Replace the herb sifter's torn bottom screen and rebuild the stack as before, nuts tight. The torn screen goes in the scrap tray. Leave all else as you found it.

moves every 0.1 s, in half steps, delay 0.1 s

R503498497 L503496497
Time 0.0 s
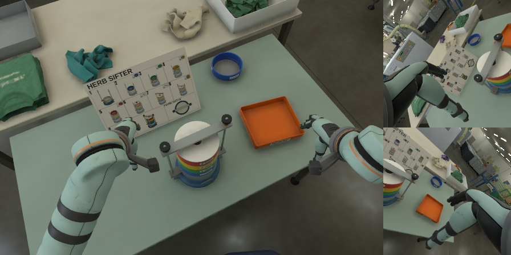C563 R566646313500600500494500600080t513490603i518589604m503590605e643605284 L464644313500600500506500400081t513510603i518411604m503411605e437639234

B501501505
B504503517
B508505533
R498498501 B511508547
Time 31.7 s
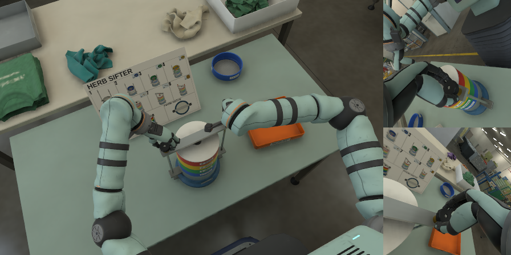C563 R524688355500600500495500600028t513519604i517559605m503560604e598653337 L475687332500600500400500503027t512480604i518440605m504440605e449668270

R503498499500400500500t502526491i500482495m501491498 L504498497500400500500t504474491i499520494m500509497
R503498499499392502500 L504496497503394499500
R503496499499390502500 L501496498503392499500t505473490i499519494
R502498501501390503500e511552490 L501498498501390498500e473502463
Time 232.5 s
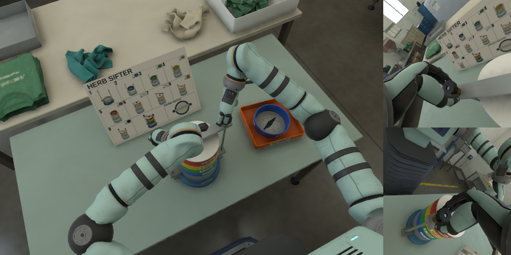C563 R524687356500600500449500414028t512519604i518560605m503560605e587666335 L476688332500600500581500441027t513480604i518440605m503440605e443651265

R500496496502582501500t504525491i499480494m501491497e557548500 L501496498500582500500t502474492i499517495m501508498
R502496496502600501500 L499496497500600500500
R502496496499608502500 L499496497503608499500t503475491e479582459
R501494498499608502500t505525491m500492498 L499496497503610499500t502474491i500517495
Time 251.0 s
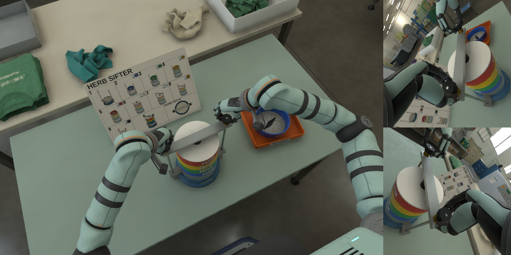C563 R524688355501600500411501546026t512520604i517560605m503559605e612673336 L476688332499600499448499415026t513480604i519441605m503441604e436677253

R501496498499608502500 L502496501501608498500
R500496500500608500500 L502494501500610500500
R500496500500608500500 L503494499500610500500
R501496498502602501500 L504494500500602500500
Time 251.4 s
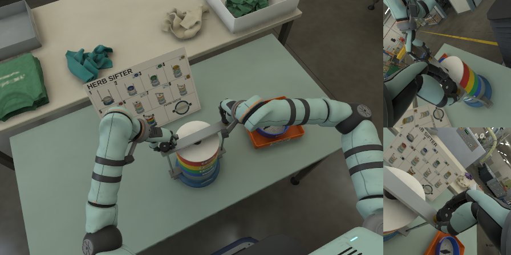C563 R524688355500600499483501599026t512520604i517559605m503558605e602656337 L475688332500600500400500492026t513479604i519442605m503441604e445671266

R503494499502564501500 L504492500500562500500
L504492500500522500500
hold
hold
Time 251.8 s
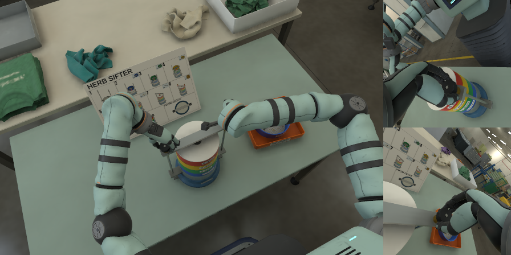C563 R524688355500600500511500599026t512520604i517559605m503559605e597649337 L475689332500600500402500520025t514479604i519441605m503441604e450666271

Rt503520494i500486496m501494498 L505492498500498500500t500481494i498513496m501505498
R503496499500494500500t501507498i500495499m500498499e497514501 L505492498500492500500t500493499i499505499m500502500
R503496499500470500500t500499500i500501500m500501500e518542504 L504494500500470500500t500501500i500499500m500499500e492522489
R503496499500442500500t500499500i500502500 L504494500500442500500t500501500m500499500
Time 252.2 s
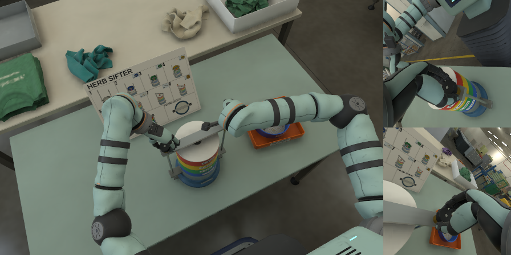C563 R524688355500600500506500600028t512519604i518560605m503559605e597650337 L475688332500600500401500515027t513480604i519441605m503440605e449667271

R503498499500416500500t500499500i500502500m500502500 L504494497500416500500t500501500i500498500m500498500
R502498496500398500500t499499500i500502500m500503500 L502496496500398500500t501501500i500498500m500497500
R504498497500392500500t499495500i500504500m500505500 L502496496501392498500t501504500i500496500m500495500e461534447
R503498499500392500500t500495500i500503500m500503500 L502496496501392498500t500505500i499496500m500497501
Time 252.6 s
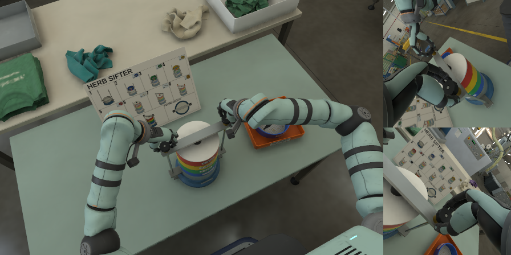C563 R524688355501600500435501576034t512516604i518563605m503562605e610668337 L476688332499600500419499441033t513484605i519438605m503437604e439677258

R503498499499392502500t501497500e511552490 L501498498501392498500i499498500
R500498500499390502500m501501500 L503498499501392498500t499501500e481486478
R500498500499390502500t501501500 L503498499501392498500
R501498498500392500500 L501498498500392500500
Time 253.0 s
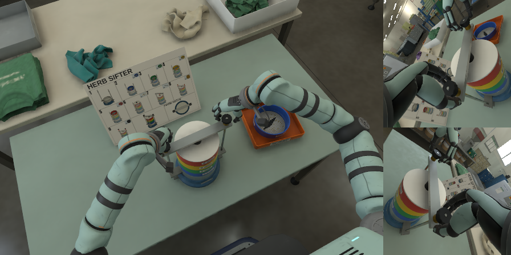C563 R525688355501600500401501513039t513513604i518565605m503564605e611675335 L476688332500600499479499402039t513487605i518436605m503436605e435675253

R501498498500392500500 L501496498500392500500
R501496498500392500500 L501494498502392501500e527438546
R501496498500392500500 L501494498502390501500
R500496496500400500500 L503496499500398500500
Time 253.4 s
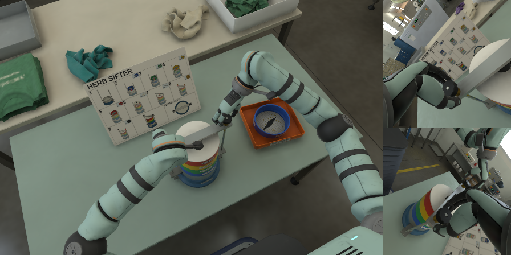C563 R525688356500600499424500435038t513514604i518565605m504565605e599672336 L476688332500600500558499418038t513486605i518436605m503436605e437663259

R500496496503438499500 L502494496500438500500
R501496498503478499500 L500492496499478502500
hold
R502496496
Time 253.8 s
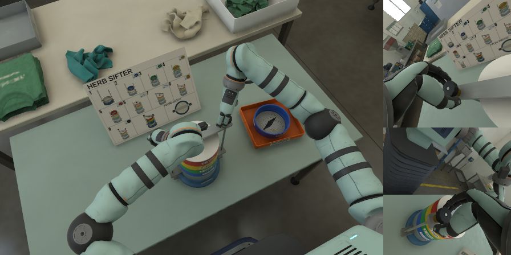C563 R524688356499600499454499411038t513514604i518565605m504565605e587665336 L476688332500600500585500447038t513486605i518436605m503436605e444650265

Rt500503500i500497500m500498500 L504498497500502500500t500497500i500503500m500503500
R501498498501502498500t500508500i500492500m500492500 Lt500491500i500509500m500509500
Rt500512500i500488500m500489500 L501498498500502500500t500495500i500505500m500504500
Rt500502500i500499500m500501500 Lt501491499i500505499m500502499
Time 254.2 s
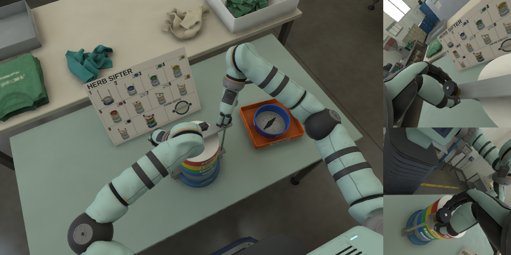C563 R524688356500600500453500412031t513518604i518561606m504561605e587665336 L476688332500600500584500446030t513483605i518440606m503440606e444650265

R502498496502506501500t501509498i500494498m500501499 L501496498500506500500t502483495i499510497m500504498
R504498497500530500500t502519494i499489496m500498498 L501498498500530500500t502473491i499516495m500507497
R504498497500558500500t503526491i499484495m500493498e541538502 L501498498500558500500
R502496496500584500500 L501496498501582498500t502473491i499518495m501509498
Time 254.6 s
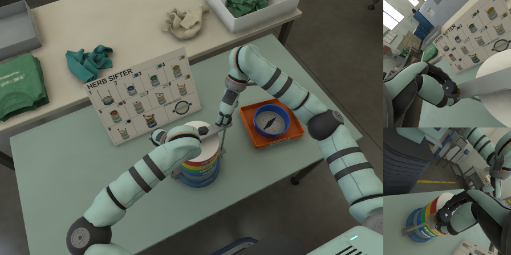C563 R524688356501600500440500420027t512520604i518560605m504560604e590667336 L476688332500600499574500432027t513480604i518441605m503441605e442653264

R500496496500602500500t504525491i500481495m500491498 L499496497501600498500t502474491e467590454
R500496496501608503500 L499496497502608501500
R501496498501608503500 L499496497502610501500
R501494498499608502500t505526491m500493498e546500497 L499494497501610498500e500550485
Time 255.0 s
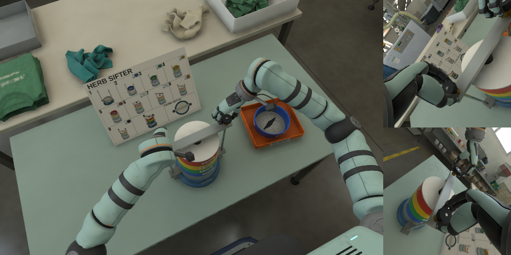C563 R525688356501600501401501484026t511521604i519559605m503559605e605675336 L476688332500600499507499400026t513480604i517442605m503442605e435670255

R500496496499608502500 L498494499501608498500
R500496496501608503500 L500496500501608498500
R499496497501608503500e488458508 L500496500501608498500
R499494497499608502500 L500494500501608498500
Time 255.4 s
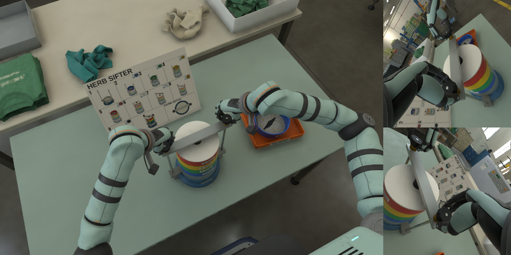C563 R525688355501600500422501563025t511521604i520559605m503558605e612671336 L476688332500600499431499428026t514480604i517442605m504442605e437677255

R499496497500608500500 L503494499500610500500
R498496499501610498500 L503494499500610500500
R500494500503602499500t507526491i497482494 L503494499500602500500
R502492501503562499500 L503492499500562500500
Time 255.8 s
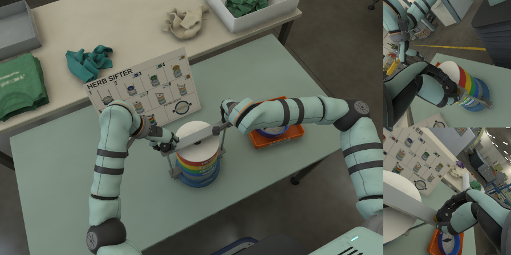C563 R524689355500600499493501600025t510521604i519559605m503558605e602656337 L476689332500600500400500502025t514480604i517442605m504442605e445671266

R502492501503522499500 L503492499500522500500t499474491
hold
hold
Rt505520494i500487496m501496498 L503494499499498502500t499480494i500513496m500506498
